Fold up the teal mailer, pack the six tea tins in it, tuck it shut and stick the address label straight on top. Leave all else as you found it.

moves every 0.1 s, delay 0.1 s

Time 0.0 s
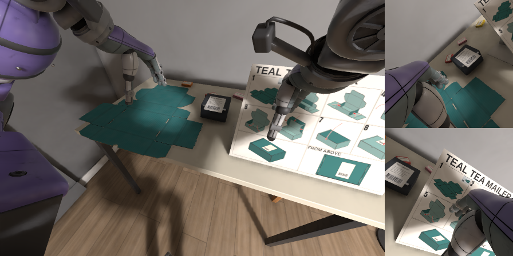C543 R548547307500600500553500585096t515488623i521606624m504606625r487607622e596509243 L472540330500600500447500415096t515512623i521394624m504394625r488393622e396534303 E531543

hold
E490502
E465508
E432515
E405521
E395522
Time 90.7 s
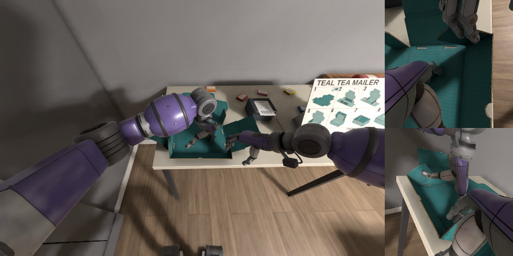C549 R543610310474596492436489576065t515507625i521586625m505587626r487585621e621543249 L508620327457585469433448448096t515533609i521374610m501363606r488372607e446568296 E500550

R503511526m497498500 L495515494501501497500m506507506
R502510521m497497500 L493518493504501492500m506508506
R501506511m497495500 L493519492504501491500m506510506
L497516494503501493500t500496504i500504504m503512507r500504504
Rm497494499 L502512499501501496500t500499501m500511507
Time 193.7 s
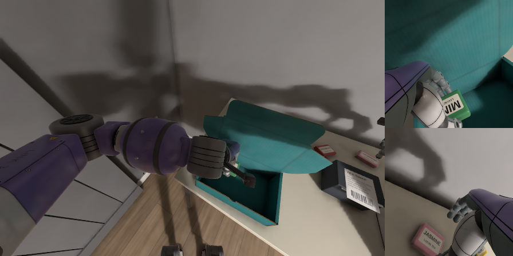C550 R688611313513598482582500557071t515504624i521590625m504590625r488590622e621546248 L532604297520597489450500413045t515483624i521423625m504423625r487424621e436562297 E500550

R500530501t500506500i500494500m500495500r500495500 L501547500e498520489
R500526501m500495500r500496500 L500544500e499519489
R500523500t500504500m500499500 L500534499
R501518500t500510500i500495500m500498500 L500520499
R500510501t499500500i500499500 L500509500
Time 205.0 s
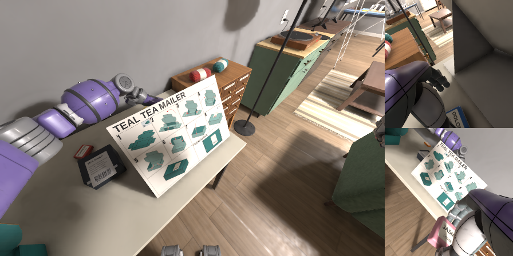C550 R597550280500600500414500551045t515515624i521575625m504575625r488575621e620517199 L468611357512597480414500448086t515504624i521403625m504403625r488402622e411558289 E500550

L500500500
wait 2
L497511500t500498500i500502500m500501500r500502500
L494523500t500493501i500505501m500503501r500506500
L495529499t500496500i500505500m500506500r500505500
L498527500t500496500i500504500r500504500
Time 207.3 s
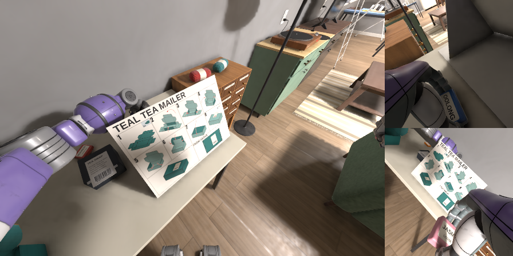C550 R597550280500600500414500551045t515515624i521575625m504575625r488575621e620517199 L466626357511597480414500448061t516491624i521415625m504415625r488415622e416564288 E500550

L500497500
L500483500
Rt502519497i499490498r501498500 L500466500
L500453500e484479501
L500447500e485475502
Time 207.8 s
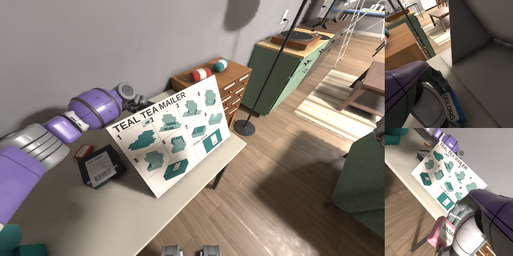C550 R597550280500600500414500551045t516515624i520575625m504575625r488574621e620517199 L466617357511597481415500448061t516491624i521415625m504415625r487415622e413562288 E500550

L500444500e488475502
L500442500e491475503
L500443500
L500443500
L501444500
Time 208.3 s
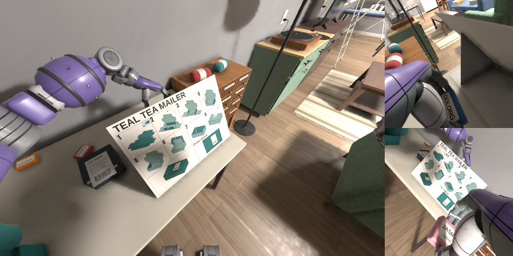C550 R597550280500600500414500551045t516515624i520575625m504575625r488574621e620517199 L466588357511597481415500448061t516491624i521415625m504415625r487415622e407549289 E500550

L501443500
L500443500e502472506
Rt499519497m500494499 L500443501e504471506
L500444501e507471507
L501447500500500500500
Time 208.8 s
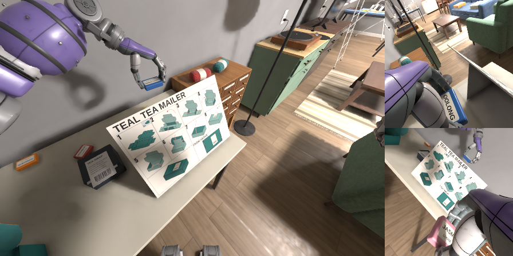C550 R597550280500600500414500551045t516515624i520575625m504575625r488574622e620517199 L466558357512597481414500448061t516491624i521415625m504415625r487415622e408536292 E500550

L500467500
L500488500
hold
hold
hold
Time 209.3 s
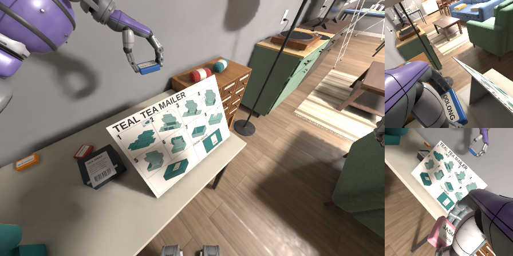C550 R597550280500600500414500551045t515515624i520575625m504575626r488574622e620517199 L466547357512597481415500448061t516491624i521415625m504415625r487415622e410529294 E500550

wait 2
L500501499
hold
L500500500
hold
B499501501
B497504507
B492510519
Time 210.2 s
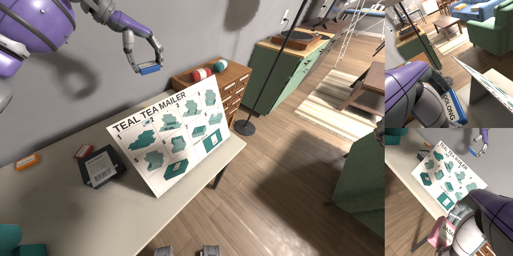C550 R597550280500600500414500551045t515515624i520575625m504575626r488574622e620517199 L466547357511597481415500448061t516491624i521415625m504415625r487415622e410529294 E500550

B485517533
B479523545
B475528555
B472532562
B470533565
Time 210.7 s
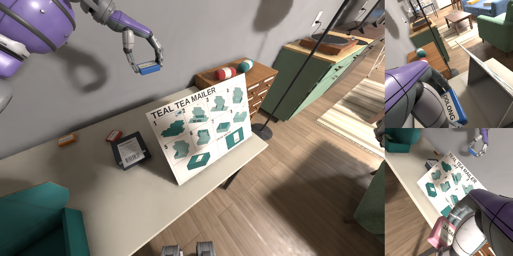C550 R597550280500600500414500551045t515515624i520575625m504575626r488574622e621517198 L466547357511597481415500448061t516491624i521415625m504415625r487415622e414529297 E500550

B469533565
B471531562
B474529557
B478524549
B483519537
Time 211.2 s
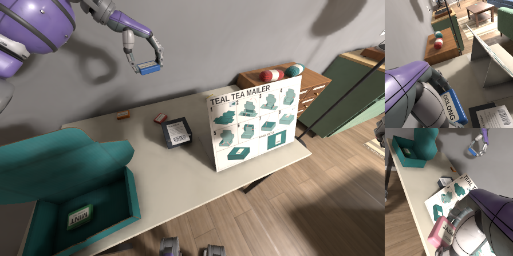C550 R598550280500600500414500551045t515515624i520575625m504575626r488574622e621517199 L466547357512597481415500448061t516491624i521415625m504415625r487415622e413529297 E500550

B489512524
B495506511
B499504506
B499508512
B496515523
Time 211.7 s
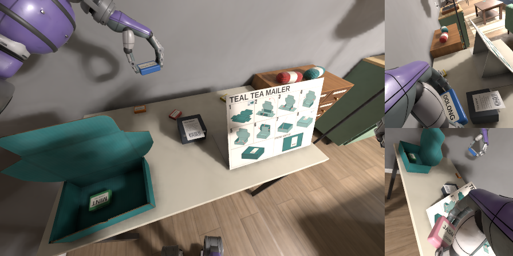C550 R597550280500600500414500551045t515515624i520575625m504575626r488574622e620517199 L466547357511597481415500448061t516491624i521415625m504415625r488415622e410529294 E500550

B494522533
B492527541
B490532548
B489534552
B489535554
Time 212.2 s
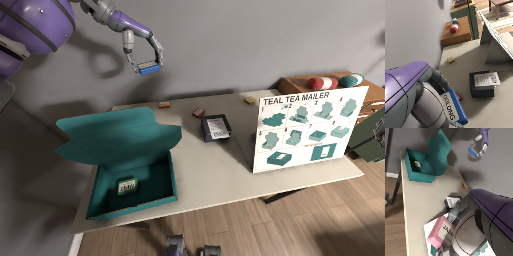C550 R597550280500600500414500551045t515515624i520575625m504575626r488574622e621517197 L466547357511597481415500448061t516491624i521415625m504415625r487415622e413529296 E500550

B489535555
B489535554
B490533551
B491531548
B493526540
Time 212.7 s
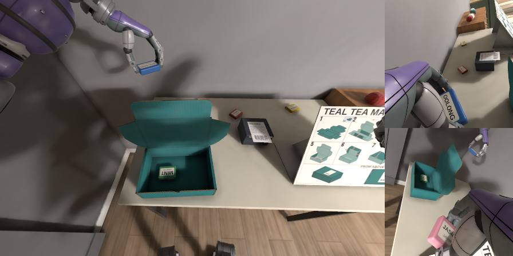C550 R597550280500600500414500551045t515515624i520575625m504575626r488574622e622517198 L466547357512597481415500448061t516491624i521415625m504415625r487415622e413529296 E500550

B494521532
B495515524
B497509515
hold
hold
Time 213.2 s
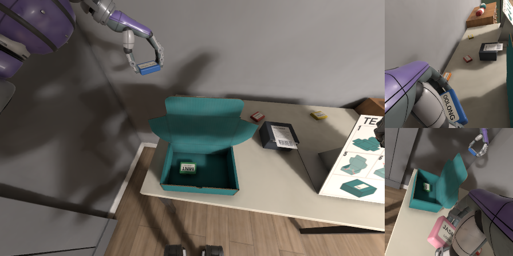C550 R598550280500600500414500551045t515515624i520575625m504575626r488574622e621517199 L466547357512597481415500448061t516491624i521415625m504415625r487415622e411529295 E500550

hold
hold
hold
hold
hold
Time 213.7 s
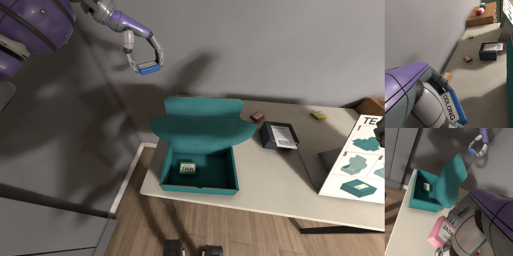C550 R597550280500600500414500551045t515515624i520575625m504575626r488574622e620517199 L466547357512597481415500448061t516491624i521415625m504415625r487415622e410529294 E500550

hold
L499506476496494503500t499482499i499509500m500505500r501503499
L497513452492487505500
L497517438491484506500
L499516439492484506500e465503467
L504517440492484507500e472499471
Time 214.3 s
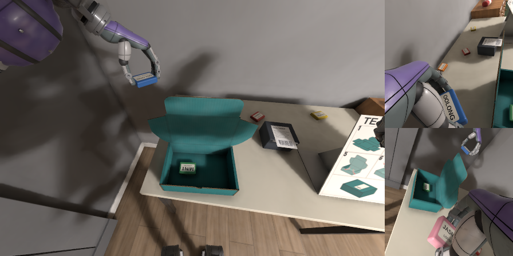C550 R597550280500600500414500551045t515515624i520575625m504575626r488574622e620517199 L465551341509596475423491437061t515491625i520415625m504415625r488415621e399532286 E500550

L508518441493483507500e478498475
L516521443494483507500
L524524448495483506500
L535528459498484505500
L542531471500485504500
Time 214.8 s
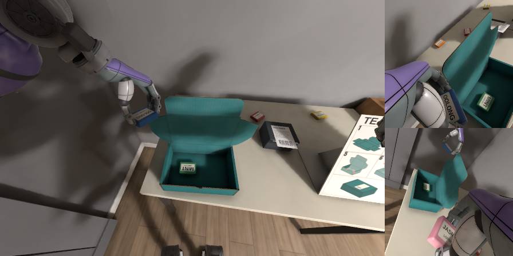C550 R597550280500600500414500551045t515515624i520575625m504575626r488574622e620517199 L471562311506594467448475419061t515491625i520415625m504415625r488415621e390531276 E500550

L548533482502486502500
L551535491504487501500
L551536499506488500500
L550536502508488498500e548523529
L548539502509488497500e548526523
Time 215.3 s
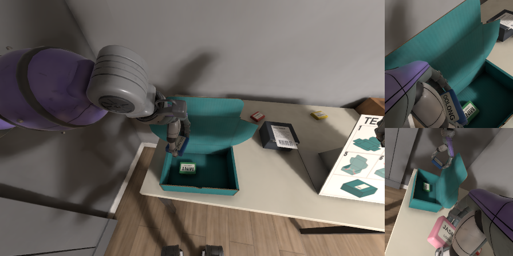C550 R597550280500600500414500551045t515515624i520575625m504575626r488574622e620517199 L495579302509596474470478407061t515491625i520415625m504415625r488415621e407539292 E500550

L545541501510489496500
L543545498512488495500
L538542496512488494500
L524529496508492495500
L509511499
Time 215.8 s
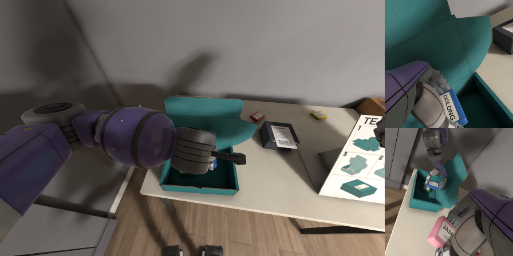C550 R597550280500600500414500551045t515515624i520575625m504575626r488574622e620517199 L518601302520598494489497401061t515491625i520415625m504415625r488415621e432557298 E500550

L500502501
hold
Ri501490498m500493498r499499500
L500500500t501482498r500503500
hold
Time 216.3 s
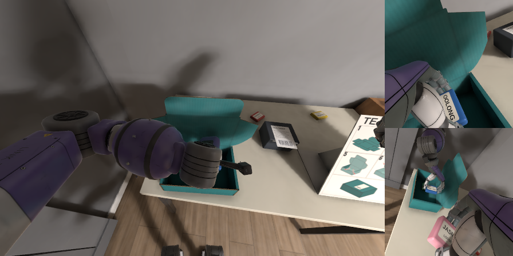C550 R597550280500600500414500551045t515515624i521575625m504575626r488574622e620517199 L521603302523597498492500400061t515491625i520415625m504415625r488415621e434560298 E500550

L500500501
hold
hold
hold
L501518500e500506498
L501537500e500514493
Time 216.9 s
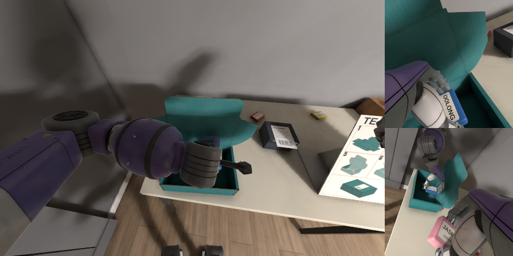C550 R597550280500600500414500551045t515515624i521575625m504575625r487574622e620517199 L521603302523597498492500400061t515491625i520415625m504415625r488415621e434560298 E500550

L501547500e499520490
L500543500e499519490
L500534499
L500520499t500487499i500508500m500504499
L500509500t500496500i500503500m500501500r500501500
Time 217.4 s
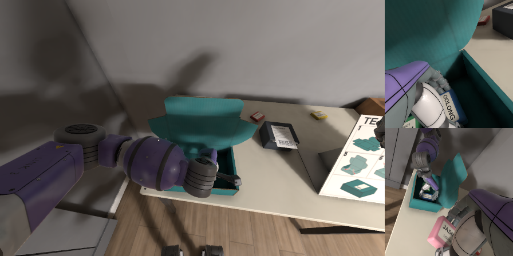C550 R597550280500600500414500551045t515515624i521575625m504575625r487574622e620517199 L521623302522597498492500400061t516491625i520415625m504415625r488415621e434568294 E500550

Lt500501500i500499500m500499500r500499500
Lt500501500i500498500m500498500r500498500
Lt500501500i500497500m500497500r500497500
Lt500502500i500497500m500497500r500497500
Lt500506500i500495500m500495500r500494500
Lt500505500i500497500
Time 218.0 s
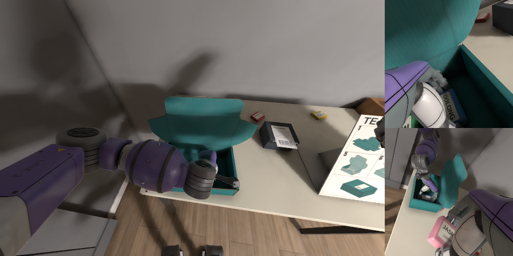C550 R597550280500600500414500551045t515515624i521575625m504575625r487574622e620517199 L521625302523597498492500400067t516494625i520412625m504412625r488413621e434569293 E500550

Lm500496500
Lm500499500
hold
hold
R482513506499496500500 L500480500
R463527513499491500500 L500460500e500482510
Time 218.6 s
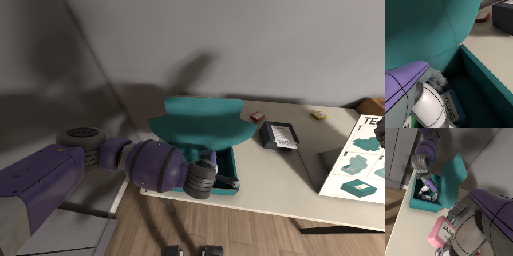C550 R597550280500600500414500551045t515515624i521575625m504575625r487574622e620517199 L521625302522597498492499400075t516498625i521409626m504408625r488408621e434569293 E500550

R453533516499489500500 L500451500e502475513
R453532515499490501500 L498452500500501502500t499503500i500496500m500497500r500497500e502474513
R453532513500490501500 L492448500498504505500t499505500i501494500m500495500r500494500e499469513
R453533512501490501500 L484445499497506508500m500495500e494463512
R452533513502491501500 L479443498496507510500i500497500e491459510
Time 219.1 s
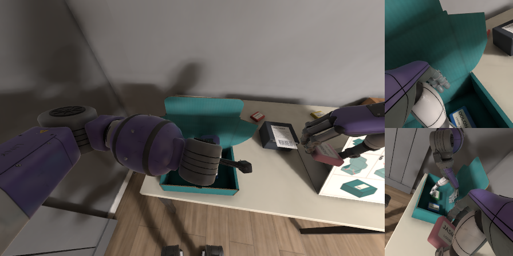C550 R573567288500600498406500534045t515515624i521575625m504575625r487574622e624521214 L519599302519598496489498401083t515502625i521404626m504405625r488404621e434557299 E500550

R452533514503492501500 L477444497496507510500i500499500e490458508
R454533515505492500500 L476446497497507509500e487454505
R455532515506493500500 L475446498497506508500e482447501
R454532515506493500500 L473445500498506507500e476445495
R453533513507494499500 L471447503498506506500e472447488
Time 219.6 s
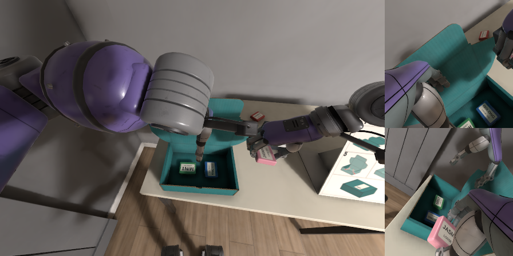C550 R549584296499600504402498520045t515515624i521575625m504575625r487574622e625532237 L506570301502599490478491403086t514504625i521402626m504403625r488402621e428534302 E500550

R452532510508494498500i499491499r501498500 L468450508499505505500e470459483
R451531506509495498500 L465455514500505505500e467473480
R450530502510495498500 L461463523501505504500e466486477
R453528498510496499500 L460473531501504503500
R469517497507497499500 L460484539502504503500
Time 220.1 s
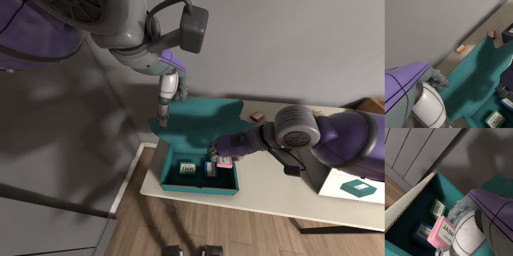C550 R524601301502598518401500510045t515515624i520575625m504575625r488574622e616549259 L487548309493599491470489405086t514504625i521402626m504403625r488402621e412516294 E500550

R488506499 L463494544503503502500
R499501500 L466503549504503502500
L469508550504502501500
L472512550504502501500
L472515552505502500500
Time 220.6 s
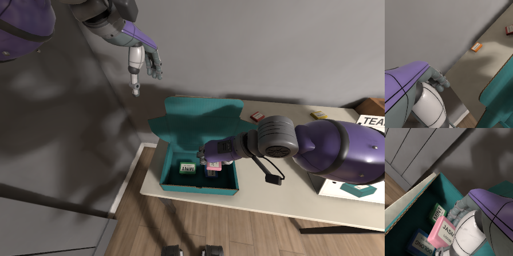C550 R519604300502597522400500508045t515515624i520575625m504575625r488574622e611555264 L470547333490599496465493407086t514504625i521402626m504403625r488402621e400521286 E500550

L474517553505502500500
L476517552505501500500
L478517553505501500500
L479517550505501500500
L487512532
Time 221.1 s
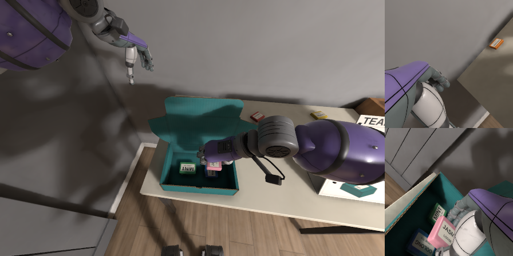C550 R519604300502597523400500508045t515515624i520575625m504575625r488574622e611555264 L457555360490599503462500407086t514504625i521402626m504403625r488402621e400528286 E500550

hold
hold
hold
hold
hold
R500516500
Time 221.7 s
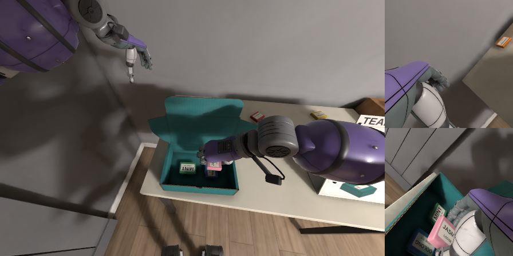C550 R519604300502597522400500508045t515515624i520575625m504575625r488574622e611555264 L455557366490599506462502408086t514504625i521402626m504403625r488402621e401530288 E500550

R500531500
R499537500
R500533500
R500524500
R500516499t500514498i500492498m500494498
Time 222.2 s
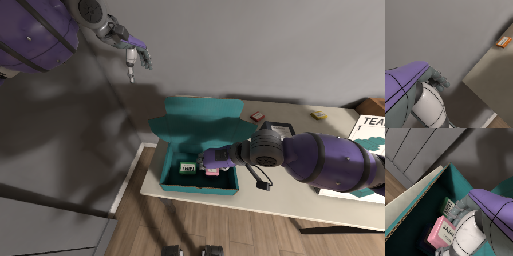C550 R519616300502597522400500508045t515515624i520575625m504575625r488574622e610561262 L455557366490599506462502408086t514504625i521402626m504403625r488402621e401530288 E500550

Rt500505500i500497500m500498500r500499500
R500502500t500499500i500501500m500501500r500501500
Rt500499500i500502500m500502500r500502500
Rt500499500i500502500m500502500r500503500 L500500501
Rt500498500i500503500m500503500r500503500
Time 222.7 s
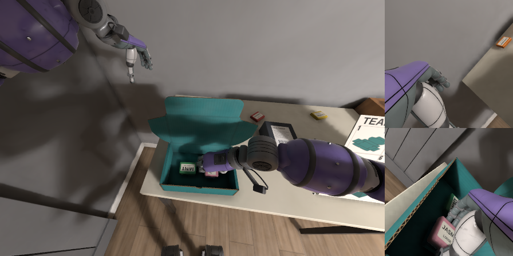C550 R519621300502597523400500508048t515513624i521577625m504576626r488575622e609563261 L455557366490599506462502408086t514504625i521402626m504403625r488402621e401530288 E500550

Rt500495500i500506500m500507500r500507500
Ri500506500r500508500
Rt500498500r500506500
hold
hold
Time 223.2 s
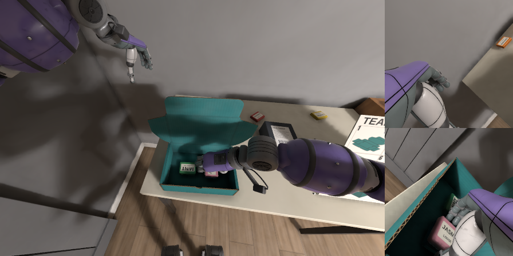C550 R519621300502597522400500508060t515509624i521583625m504584626r488584622e609563261 L455557366490599506462502408086t514504625i521402626m504403625r488402621e401530288 E500550

hold
R500481500
R502462500t500498500i500502500m500502500r500502500
R510455501499501500500t500495500i500506500m500506500r500505500
R521461501498502500500m500505500
R537474501497504499500
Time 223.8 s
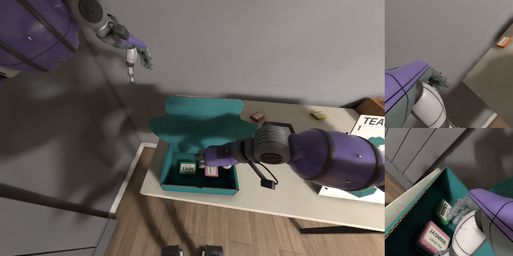C550 R520609300502598522400500509063t515508624i521586625m504586626r488586622e612557261 L455557366490599506462502408086t514504625i521402626m504403625r488402621e401530288 E500550

R551487500496505498500
R558494501495506498500
R559497502496507499500
R559500504496508498500
R558502508496509497500
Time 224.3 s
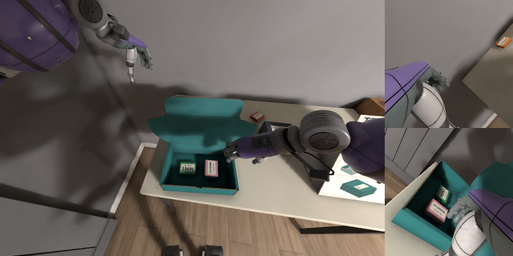C550 R542601300505599516401503517070t515505624i521589625m504589626r488589622e623541244 L455557366490599506462502408086t514504625i521402626m504403625r488402621e401530288 E500550

R554502518497511498500
R548502529498512498500 L500500500
R536501542499513497500
R525500551500513498500
R517499557501512498500e491516533
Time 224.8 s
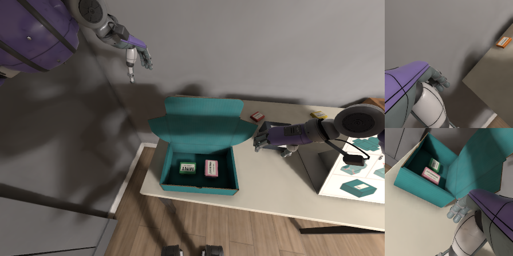C550 R572602311511599509407507537070t515505624i521589625m504589626r488589622e624536238 L455557366490599506462502408086t514504625i521402626m504403625r488402621e401530288 E500550

R511498559502512498500e488514537
R508497561502512498500e484513541
R506499559503512499500
R507502560504513499500
R509505560504514499500
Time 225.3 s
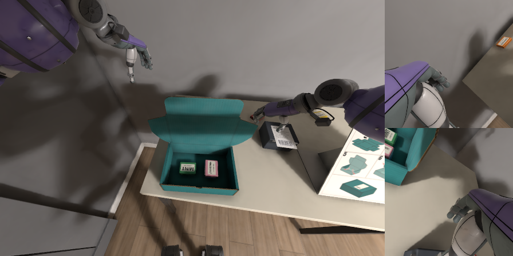C550 R579601338515599508416508554070t515505624i521589625m504589626r488589622e618544257 L455557366490599506462502408086t514504625i521402626m504403625r488402621e401530288 E500550

R512509558505515499500
R515514555506517499500
R520521552506518500500
R522522545506517500500e473509527
R515516530505512500500
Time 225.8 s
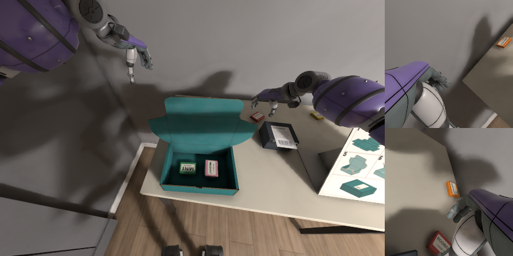C550 R587607369517598510436503577070t515505624i521589625m504589626r488589622e605551275 L455557366490599506462502408086t514504625i521402626m504403625r488402621e401530288 E500550

R506506512
R500501502
hold
R499503500t500502500i500498500m500498500r500499500
R500513500t500505500m500499500
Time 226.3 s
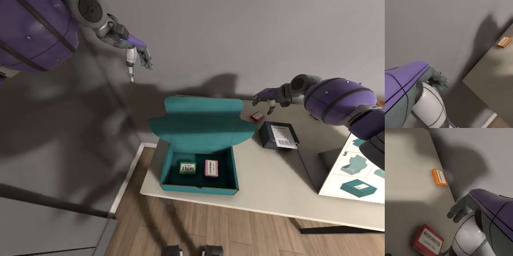C550 R592611377518597513445500583070t515505624i521589625m504589626r488589622e600552280 L455557366490599506462502408086t514504625i521402626m504403625r488402621e401530288 E500550

R500524500t500503500m500498500
R500528500500499500500t500501500r500495500
R500527500t500505500i500496500m500497500
R500522500t500502500i500498500r500499500
R500518500t500503500m500499500r500499500
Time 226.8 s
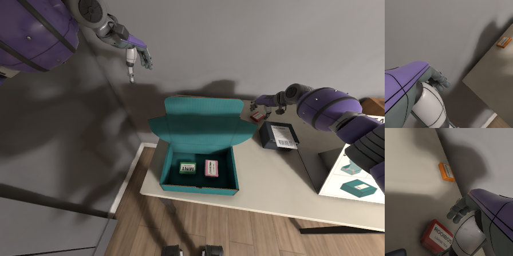C550 R592622377518598513444500583064t515508624i521587625m504587626r488585622e596557281 L455557366490599506462502408086t514504625i521402626m504403625r488402621e401530288 E500550

R500509500t500509499i500495500m500497499
Rt500501500i500499500m500499500
R500500500t500498500i500499500m500498500
Rt500501500i500498500m500498500r500497500
Rt500504500i500491500m500492500r500492500
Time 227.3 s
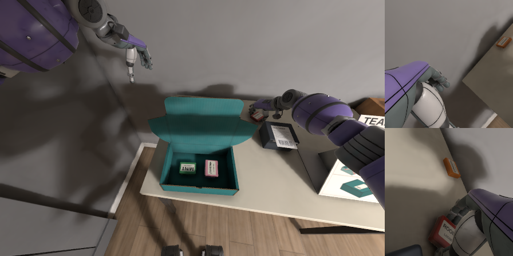C550 R592627376518597513444500583055t515513624i521583625m504584625r488584622e594559281 L455557366490599506462502408086t514504625i521402626m504403625r488402621e401530288 E500550

Rt500504500i500489500m500489500r500489500
Rt500504500i500495500m500495500r500495500
Rt499500500i501500500m500501500r500495500
Rt500509499i500498499m500501499r500499499
Rt501515498i500494499m500497499
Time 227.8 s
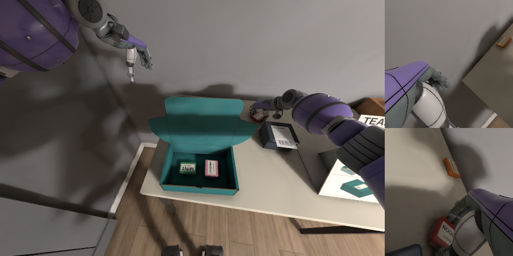C550 R592626377518597513444500583048t515514624i521577626m504577625r488576622e594559281 L455557366490599506462502408086t514504625i521402626m504403625r488402621e401530288 E500550

Rt501519497i500490498m500495499r500497499
Rt501517497
Rt500517497i500489498m500494499
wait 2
R498482498500499500500
R494464494499498500500
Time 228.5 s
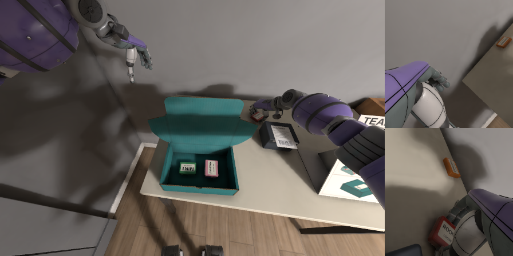C550 R592626377518597513444500583045t516516624i521576625m504576625r488575621e594559281 L455557366490599506462502408086t514504625i521402626m504403625r488402621e401530288 E500550

R485456483498494500500
R475461470497490500500e529480479
R471465459497488500500e531480474
R473470452497487500500e529482471
R479478447497487500500e526485468
